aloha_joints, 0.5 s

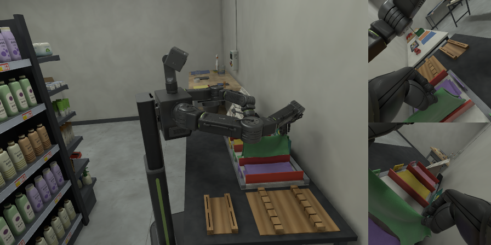R joints 80 46 -76 70 113 -71 -57, 598 -224 211, 1 3 -100, 25 97 4, 0, tips 14 27 104, 18 39 105, 3 37 105, -11 38 103, -24 40 92. L joints 87 1 -88 82 103 -57 -27, 415 -194 210, 0 0 -100, 24 97 0, 0, tips 13 -28 104, 18 -40 105, 4 -39 105, -10 -38 102, -23 -39 92. Torso joints 745. Base. Camera -146 -1235 782, 18 91 -37, 97 -23 -10
[1.515, 0.009, -1.540, 1.435, 1.789, -1.000, -0.472, 0.00, 0.013, -0.028, 0.104, 0.018, -0.040, 0.105, 0.004, -0.039, 0.105, -0.010, -0.038, 0.102, -0.023, -0.039, 0.092, 1.403, 0.802, -1.323, 1.226, 1.970, -1.241, -0.993, 0.00, 0.014, 0.027, 0.104, 0.018, 0.039, 0.105, 0.003, 0.037, 0.105, -0.011, 0.038, 0.103, -0.024, 0.040, 0.092, 0.745, 0.000, 0.000, 0.000]

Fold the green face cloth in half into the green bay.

[1.515, 0.009, -1.540, 1.436, 1.789, -1.000, -0.472, 0.00, 0.016, -0.057, 0.090, 0.015, -0.022, 0.095, 0.004, -0.029, 0.100, -0.010, -0.038, 0.102, -0.023, -0.040, 0.092, 1.403, 0.802, -1.323, 1.227, 1.969, -1.241, -0.993, 0.00, 0.017, 0.058, 0.089, 0.015, 0.021, 0.095, 0.005, 0.029, 0.100, -0.011, 0.039, 0.103, -0.023, 0.041, 0.092, 0.745, 0.002, -0.016, 0.000]
